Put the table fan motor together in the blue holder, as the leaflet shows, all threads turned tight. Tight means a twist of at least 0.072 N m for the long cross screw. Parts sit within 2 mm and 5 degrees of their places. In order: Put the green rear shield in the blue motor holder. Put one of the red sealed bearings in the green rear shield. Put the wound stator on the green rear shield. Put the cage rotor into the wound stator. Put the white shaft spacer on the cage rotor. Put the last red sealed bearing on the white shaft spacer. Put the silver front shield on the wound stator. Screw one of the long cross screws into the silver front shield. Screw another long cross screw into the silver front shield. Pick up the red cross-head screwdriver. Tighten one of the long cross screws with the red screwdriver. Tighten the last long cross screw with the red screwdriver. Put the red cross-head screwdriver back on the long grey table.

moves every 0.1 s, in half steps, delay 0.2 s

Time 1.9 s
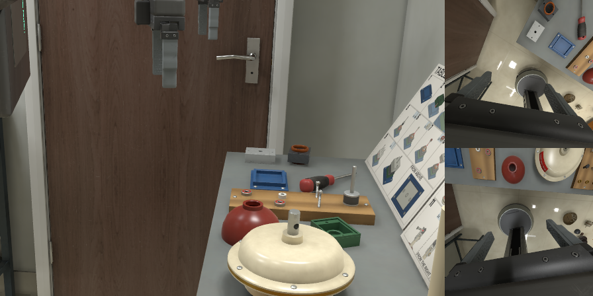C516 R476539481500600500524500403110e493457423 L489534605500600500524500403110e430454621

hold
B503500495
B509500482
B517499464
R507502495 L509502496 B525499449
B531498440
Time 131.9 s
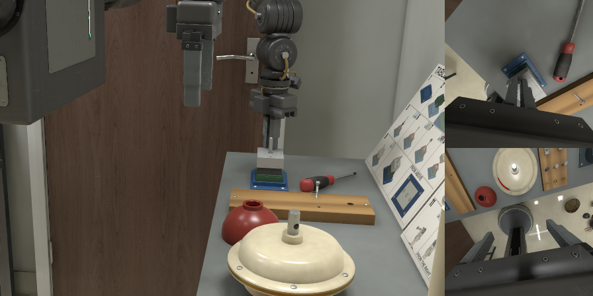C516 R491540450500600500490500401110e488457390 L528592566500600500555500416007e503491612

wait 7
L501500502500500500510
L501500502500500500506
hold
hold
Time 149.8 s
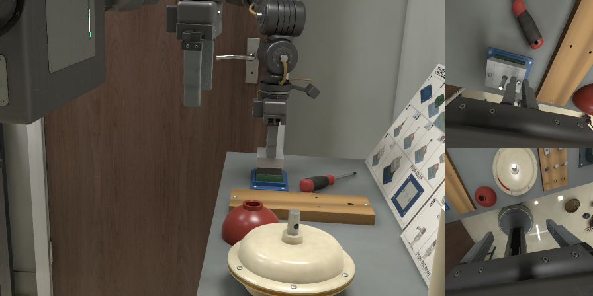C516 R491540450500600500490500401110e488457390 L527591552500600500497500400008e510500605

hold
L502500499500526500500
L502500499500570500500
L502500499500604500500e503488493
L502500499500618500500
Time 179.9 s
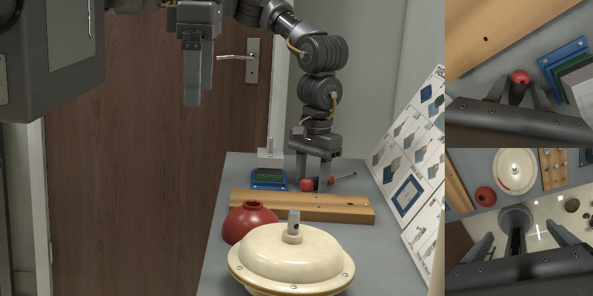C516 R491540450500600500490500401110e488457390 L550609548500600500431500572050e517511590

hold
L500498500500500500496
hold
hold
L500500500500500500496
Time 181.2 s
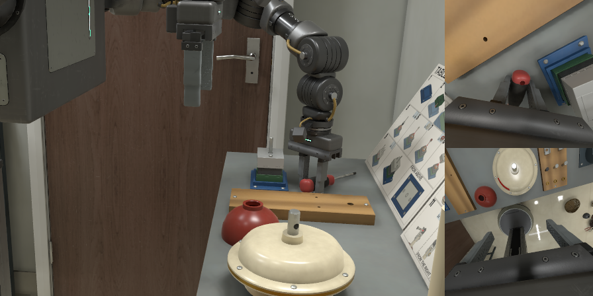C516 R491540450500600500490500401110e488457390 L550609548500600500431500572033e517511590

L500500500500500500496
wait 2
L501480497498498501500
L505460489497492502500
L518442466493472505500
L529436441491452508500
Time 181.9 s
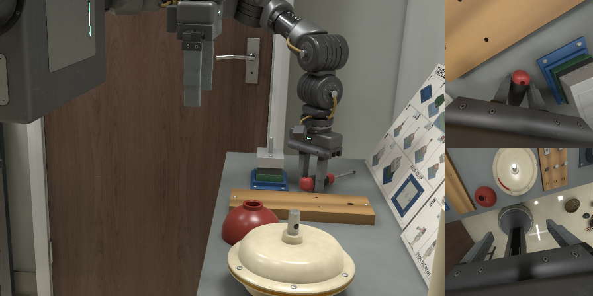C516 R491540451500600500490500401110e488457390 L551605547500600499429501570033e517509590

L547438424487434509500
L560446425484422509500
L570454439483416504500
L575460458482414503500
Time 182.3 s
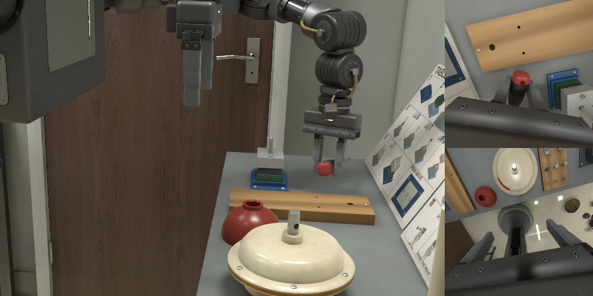C516 R491540450500600500490500401110e488457390 L559593534496599489406500534033e520506581

L576466479482410498500e502502492
Re499502498 L574470498483410497500e498502508
L568474521485410493500
L558480538487410492500
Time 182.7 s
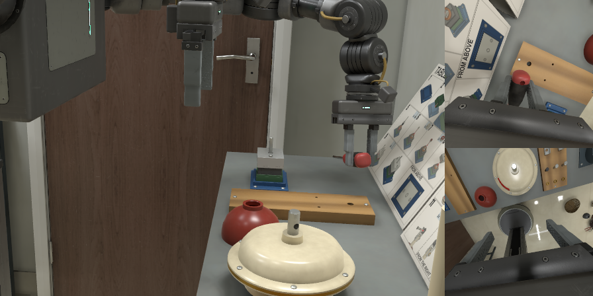C516 R491539451500600500490500401110e489456390 L574586528506597477404500473033e521507578

L546482556489410491500
L529492570492410491500
L513502581494410492500
L499514586497412492500
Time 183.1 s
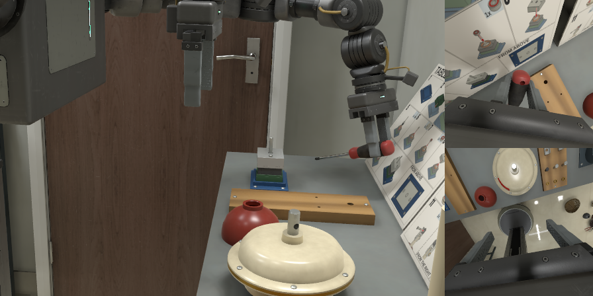C516 R491540450500600500490500401110e488457390 L584583538526594480439500421033e518510588

L487532580499422496500e477522545
L480546565502438499500
L480544538500464500500
L483534514
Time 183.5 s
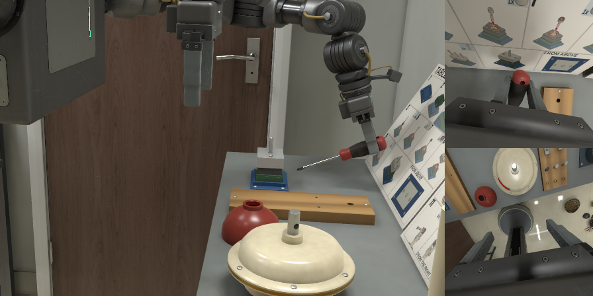C516 R491540451500600500490500401110e488457390 L583588554537593496489500401033e513515597

L484514501
L481496501501500502500
L474470501501500504500
L464452501501500509500e498462511
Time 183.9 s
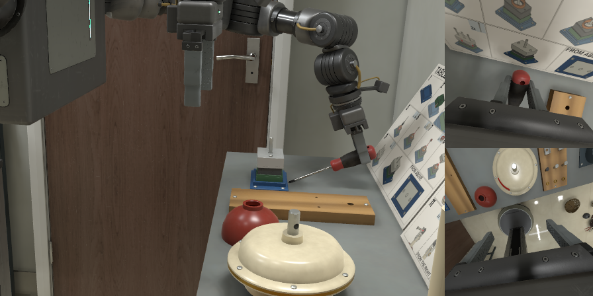C516 R491540451500600500490500401110e488457390 L580592556537593498494500400033e512518600

L452440501501500516500e500438510
L441436502500500522500e502422506
L429440503501500526505e498420504
L422446503502500530500e495420503
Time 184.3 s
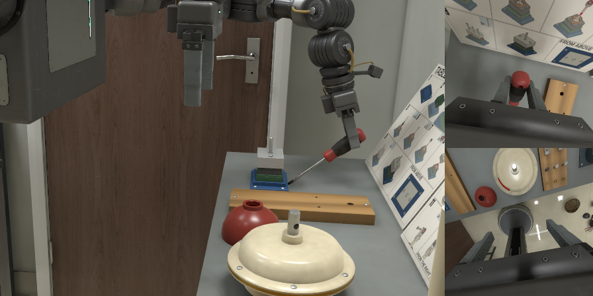C516 R491540450500600500490500401110e488457390 L571581557529596498494500400032e511507602

L416454505502500530500e492430503
L411462505502500530500e489438505
L409472505501500526500e486442507
L413482504502500520500e484448509
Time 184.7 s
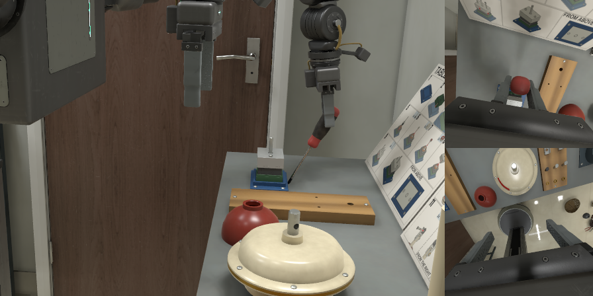C516 R491540450500600500490500401110e488457390 L552571558508600500494500400032e510493603

L432494503502500513500e483462514
L456500504e488474508
L480504502e494482502
L493504500499500503500e498494501
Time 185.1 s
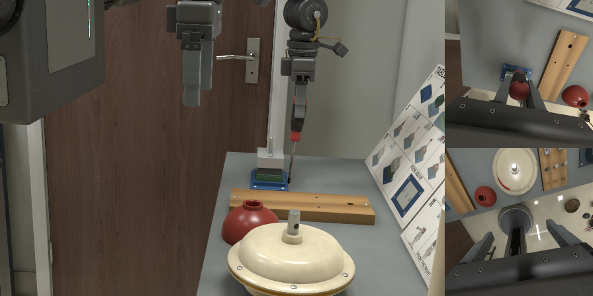C516 R491539450500600500490500401110e488457390 L540569558501600500495500400032e506484606

hold
hold
hold
L502484499501500502490e497478495
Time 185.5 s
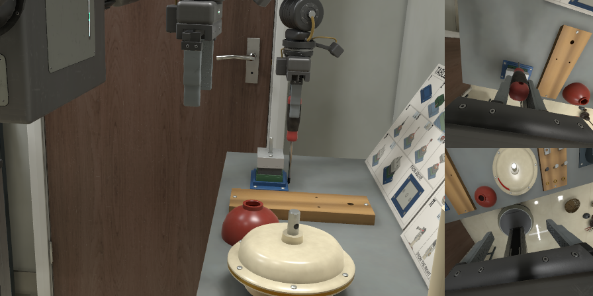C516 R491540450500600500490500401110e488457390 L539570558500600500495500400032e506483606

L502458499501502502500e490454492
L502422499500508500500e479424488
L494398502500514500500e465406492
L476398512500526500500e452408504
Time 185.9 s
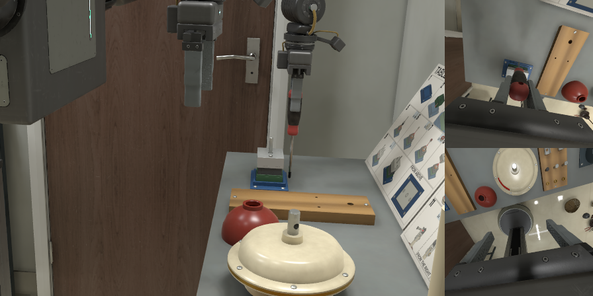C516 R492540451500600500490500401110e488457390 L539562559499600500493500400031e504475604

L460420523500534500500e447436522
L455464526500530500500
L464500522500522500500
L480514514
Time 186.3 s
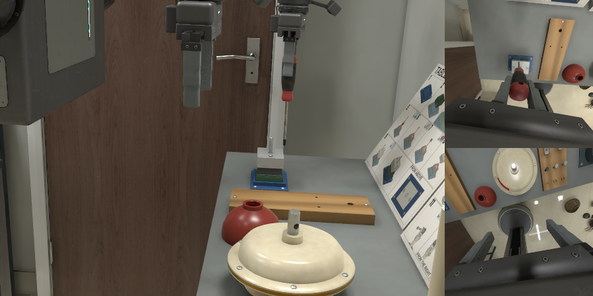C516 R491540450500600500490500401110e488457390 L533546562500600500473500404031e495462608

L493510505
L499504498
hold
hold
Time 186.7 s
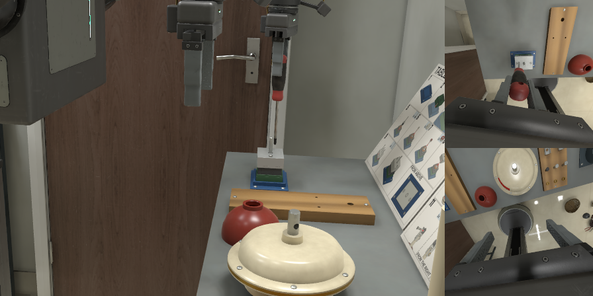C516 R491540450500600500490500401110e488457390 L530549564500600500469500405031e494463610

hold
hold
hold
hold
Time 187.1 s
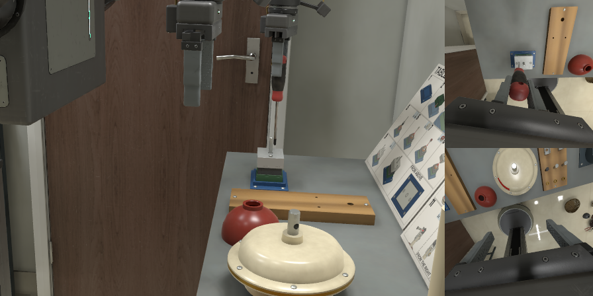C516 R491540451500600500490500401110e488457390 L530549564500600500469500405031e494463610

hold
hold
hold
L496502508
L489504512
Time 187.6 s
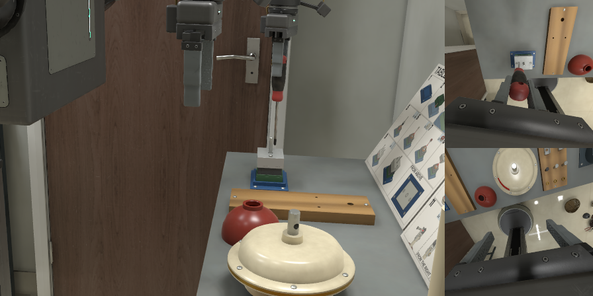C516 R491540451500600500490500401110e488457390 L530549564500600500469500405031e494463610

L487508514
L491510511
L495510506
L499508503
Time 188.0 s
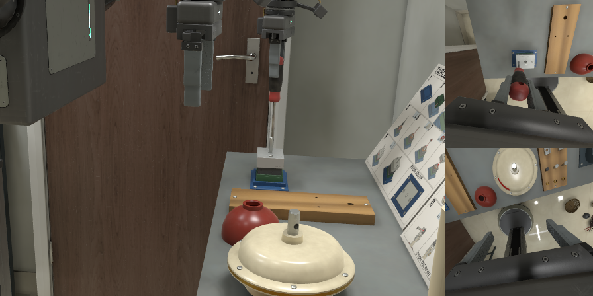C516 R491540451500600500490500401110e488457390 L528550566500600500469500405031e492465613

L500504500
L498502501
L497502499
L500502500500508500500
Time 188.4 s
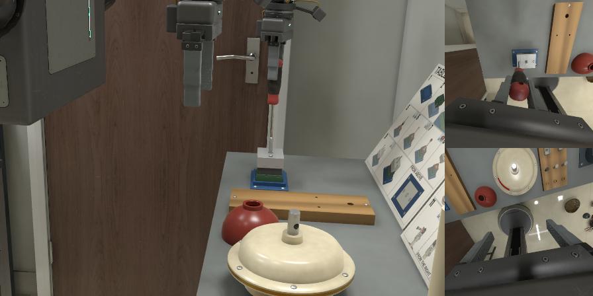C516 R491540450500600500490500401110e488457390 L528551566500600500469500405031e492465613

L500504500500546500500
L501506502500588500500e501494497
L501506502500612500500
L503506501500616500500
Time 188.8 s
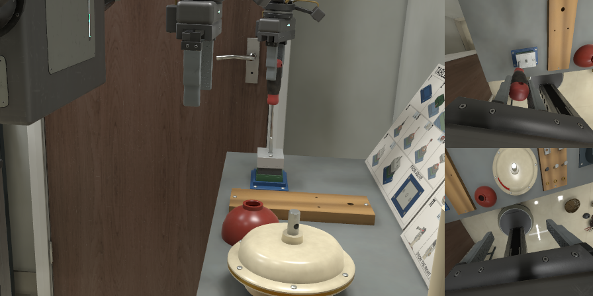C516 R491540450500600500490500401110e488457390 L528551567500600500442500419031e492465613

L503506501500618500500e499494496
L504506502498616501500
L503506501498618501500
L503506501500618500500e499494496
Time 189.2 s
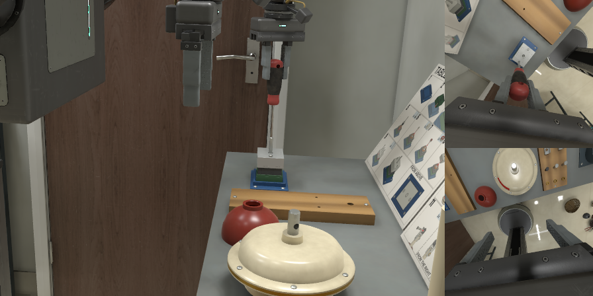C516 R491540450500600500490500401110e488457390 L528551567500600500401500486031e492463613

L502506499500618500500
L502504499500616500500
L502504499498616501500e499494496
L502504499498616501500
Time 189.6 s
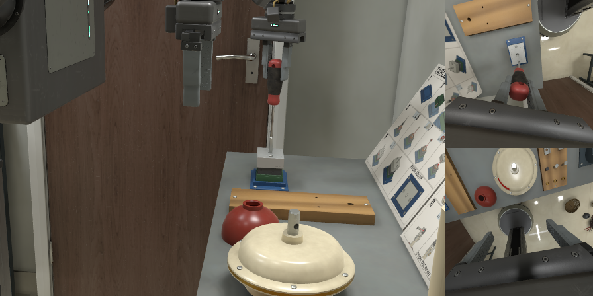C516 R491540450500600500490500401110e488457390 L529551566500600501422500563031e492462611

L501504497498618501500e504508502
L501504497500618500500
L501504497498618501500
L499504498498610501500
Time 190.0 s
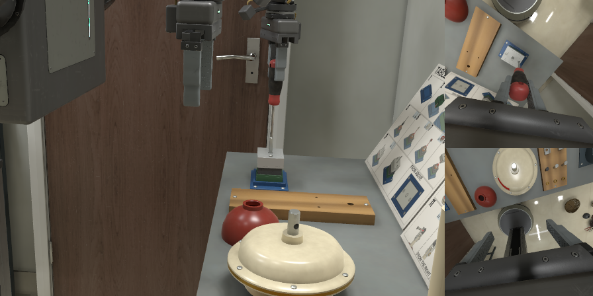C516 R491539450500600500490500401110e488457390 L529551566500600501493499600031e492462611

L499504498498572501500
hold
L500504500498508501500
hold
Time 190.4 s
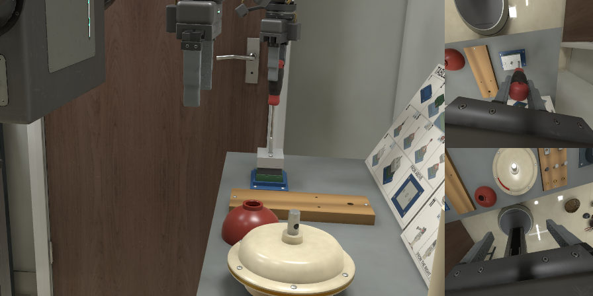C516 R491540450500600500490500401110e488457390 L529551566500600500542500591031e492462611

hold
L500504500500492500500
L500502500500484500500
L500502500498484501500
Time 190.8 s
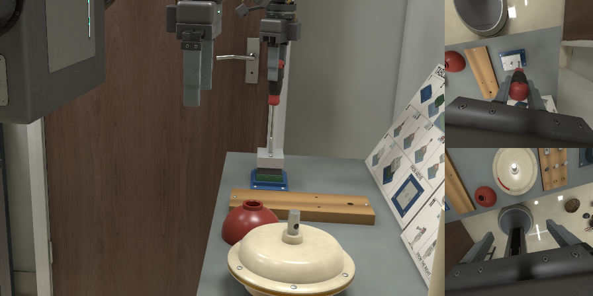C516 R491540450500600500490500401110e488457390 L529551566500600500542500591031e492462611

hold
hold
hold
L499484498500500500500
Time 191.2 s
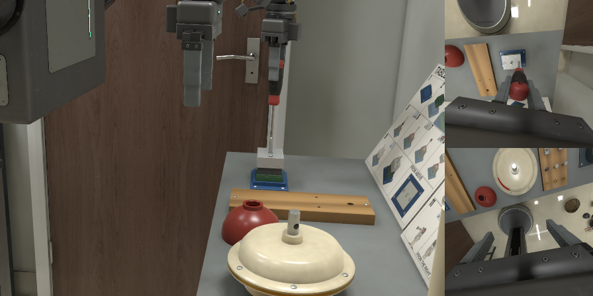C516 R491540451500600500490500401110e488457390 L529551566500600500536500593031e492462611

L499466498500494500500
L497448492500462500500e484470491
L494442485500426500500e485466486
L491438477500406500500
L491442472500398500500
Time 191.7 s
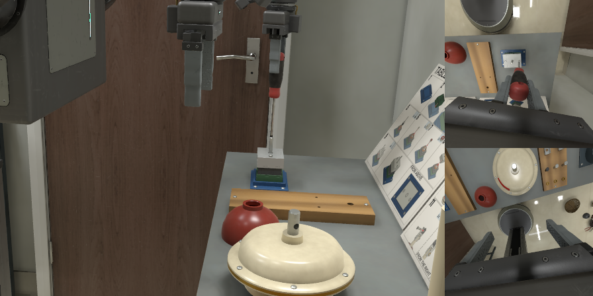C516 R491540451500600500490500401110e488457390 L528544565500600500519500598031e489457610

L489458466500396500500
L487480463500396500500e502476474
L488514469500394500500e506484477
L492542481500396500500e515506487
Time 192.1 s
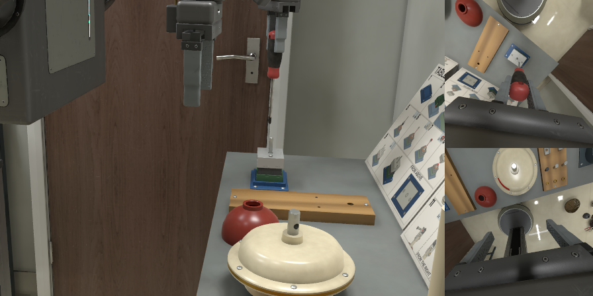C516 R491540450500600500490500401110e488457390 L526534559500600500451500587031e489453607

L496556491500404500500
L498554497500414500500
L499544498498438501500
L500532500498462501500
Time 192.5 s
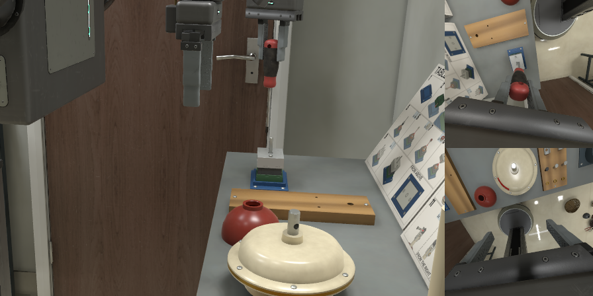C516 R491540450500600500490500401110e488457390 L525542556500600500406500535031e493456605

L499518498500482500500
L497508499502492499500
hold
hold
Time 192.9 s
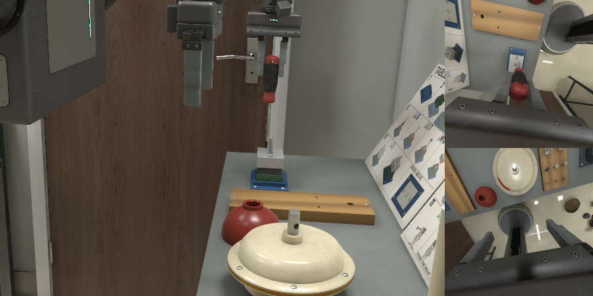C516 R491540450500600500490500401110e488457390 L525548555500600500401500510031e495460606

hold
L500500500
hold
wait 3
L506502491
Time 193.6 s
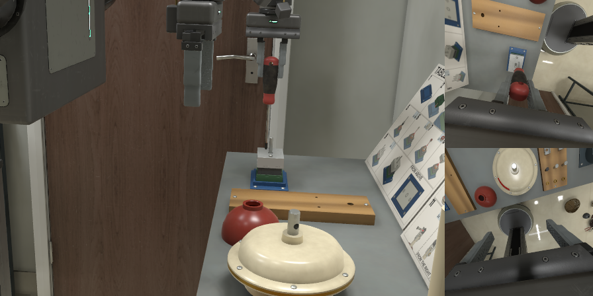C516 R491540450500600500490500401110e488457390 L525549555500600500401500510031e495460606

L513504484
L515508483
L513510486
L507508493
L503506498
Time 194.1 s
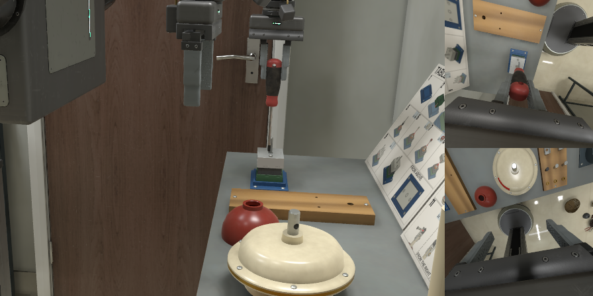C516 R491540450500600500490500401110e488457390 L527550553500600500401500510031e498460603

L500504500
hold
L500502500
L502502499500508500500
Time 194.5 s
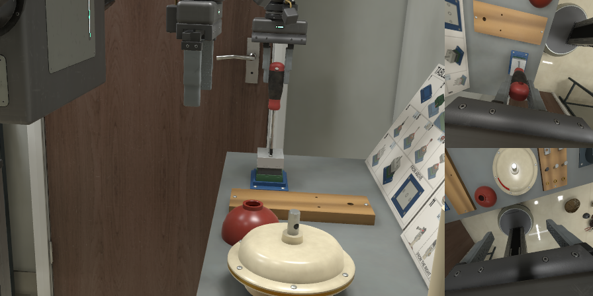C516 R491539451500600500490500401110e488457390 L528551552500600500401500510031e498461602

L502504499500546500500e499494496
L502506499500586500500
L502506499499610498500
L502506499499618498500e498494497
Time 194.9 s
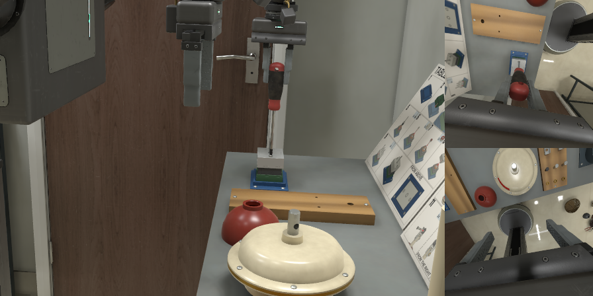C516 R491540451500600500490500401110e488457390 L528551552500600500405500530031e498460601

L502506499500618500500
L502506499498618501500e503510505
L502506499498616501500
L502506499498618501500
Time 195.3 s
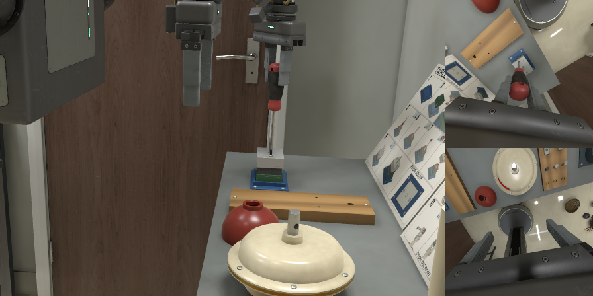C516 R491540450500600500490500401110e488457390 L528551552500600500456500590031e498459601

L499506498497618499500
L499506498499618498500
L499504498500618500500e498492497
L499504498498618501500e500502500
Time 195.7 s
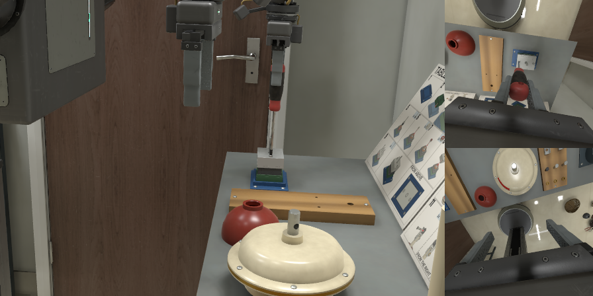C516 R491540450500600500490500401110e488457390 L528551551500600500536500593031e498460601

L499504498498618501500
L497504499498618501500
L498504501498618501500
L498504501498612501500
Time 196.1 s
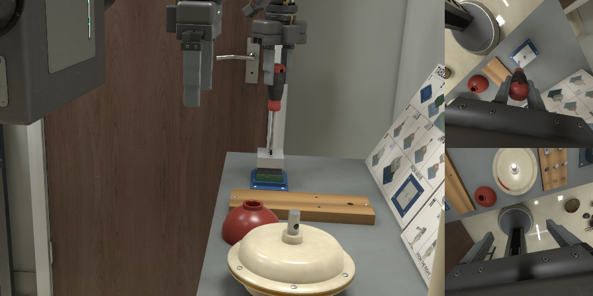C516 R491540450500600500490500401110e488457390 L528551551500600500593500538031e498459600

L498504501500574500500
L500504500500532500500
L500504500
hold
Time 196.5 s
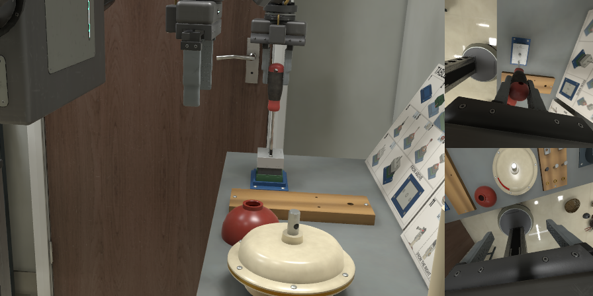C516 R491540450500600500490500401110e488457390 L527551551500600500597500477031e498459600

hold
L500504500500492500500
L500502500500484500500
L500502500500486500500
hold
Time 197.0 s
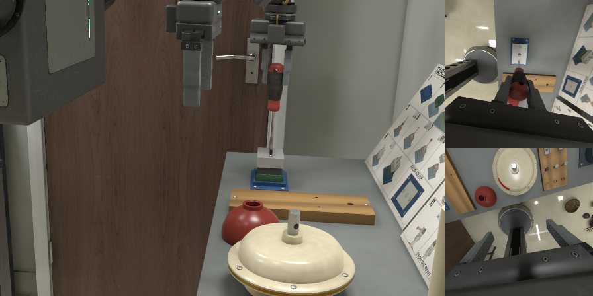C516 R491540450500600500490500401110e488457390 L527551551500600500598500481031e498459600

hold
L501484502500496500506
L512470506500488500500
L541470520500454500500
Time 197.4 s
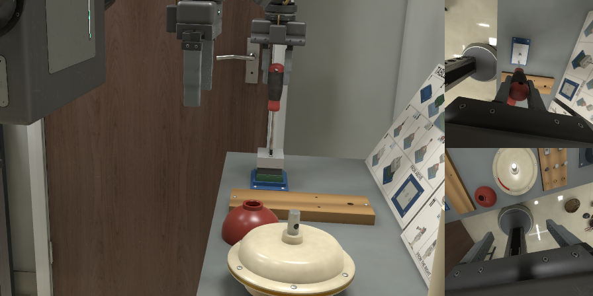C516 R491540450500600500490500401110e488457390 L527551551500600500599500484031e498459601

L571486536500418500500
L584502544500398500500
L587512545502392499500e522524490
L584518544502392499500e526526485
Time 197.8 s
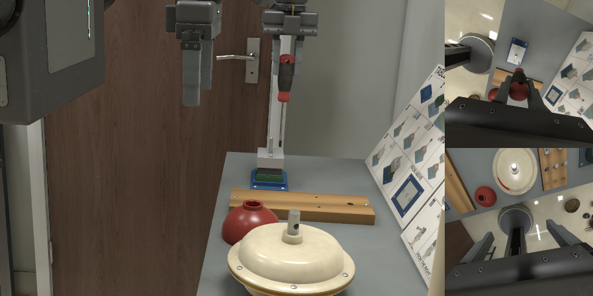C516 R491539450500600500490500401110e488457390 L537547556499600500597501523031e499461600

L582520541501392497500e529530482
L577522537502392496500
L572526533504392492500
L560532524507394483500
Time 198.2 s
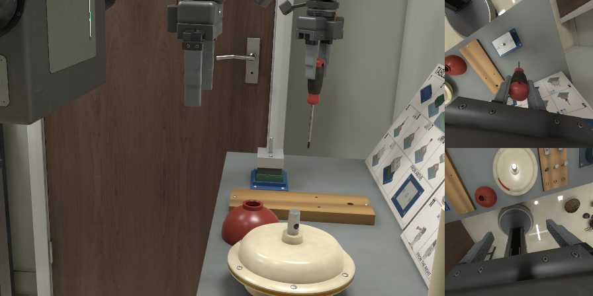C516 R491539450500600500490500401110e488457390 L554550564500600499555501584031e505467597

L550536512512396472500
L529540497519402460500
L517544486520408452500e522524472
L516552484516418453500
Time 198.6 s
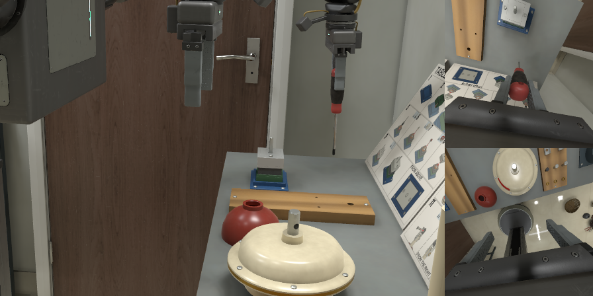C516 R491540451500600500490500401110e488457390 L566557569511599509484493598031e509474594

L519558492506428459500
L516554499502456472500
L506544498503482483500
L489534491
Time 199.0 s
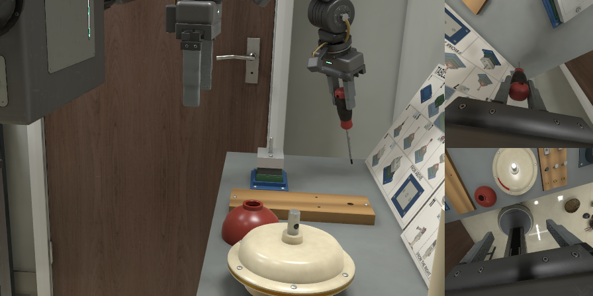C516 R491540450500600500490500401110e488457390 L569568566529591529433498574031e514481588

L475528478498500501500
L462536463491500511500
L450554449480500521500
L449568450473500528500
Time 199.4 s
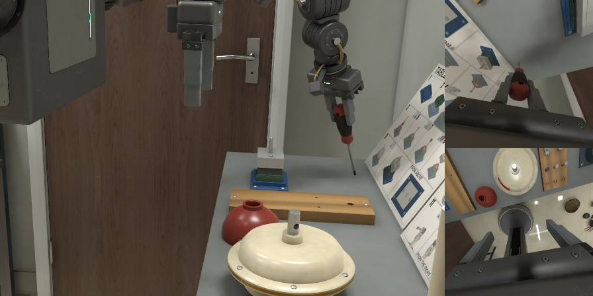C516 R491539451500600500490500401110e488457390 L567575564532590530430500572032e516485586

L451574454468502532500
L457580459467502533500e501550516
L463582465469500529500
L472582473479500522500
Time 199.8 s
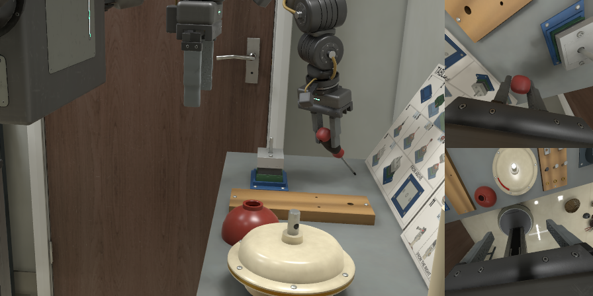C516 R491540451500600500490500401110e488457390 L557589554514598513431500572032e517494589

L480578482487500514500
L489562488
L494544495
hold
